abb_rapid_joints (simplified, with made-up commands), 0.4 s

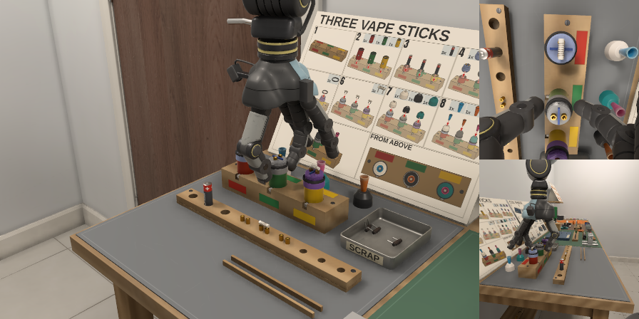R joints -10 38 10 107 -11 35 22, 671 206 75, 1 1 -100, 100 9 1, 38, tips 0 -32 175, 30 108 171, 0 30 178, -30 103 172. Torso joints 499. Camera 145 -393 448, 54 73 -42, 79 -61 -3
MoveAbsJ [-10.5,38.4,10.5,106.8,-10.8,35.3,22.1], v10, fine, tool0;
g_MoveTo 38.3;
Set_thumb [0.0,-31.9,175.4];
Set_index [30.3,107.7,170.5];
Set_middle [0.0,29.7,177.9];
Set_ring [-30.3,102.8,172.3];
Set_torso [498.7];

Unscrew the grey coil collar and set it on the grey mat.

MoveAbsJ [-18.5,38.0,0.1,106.9,-0.1,34.7,55.9], v150, fine, tool0;
g_MoveTo 38.5;
Set_thumb [0.0,-31.5,175.5];
Set_index [30.3,124.6,156.6];
Set_middle [0.0,28.1,178.0];
Set_ring [-30.3,124.9,157.2];
